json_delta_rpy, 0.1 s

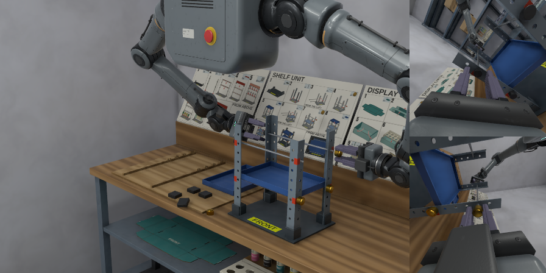R 265 -220 247, -4 100 0, -5 0 100, 24. L 254 94 247, 4 -100 0, -43 -2 -90, 37. Base. Camera -996 -1154 754, 60 75 -28, 78 -63 -1

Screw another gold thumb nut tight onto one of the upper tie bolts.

{"right": {"position": {"x": -0.9, "y": 3.2, "z": -0.1}, "grip": 0.00}, "left": {"position": {"x": 0.1, "y": -3.3, "z": -0.1}}}
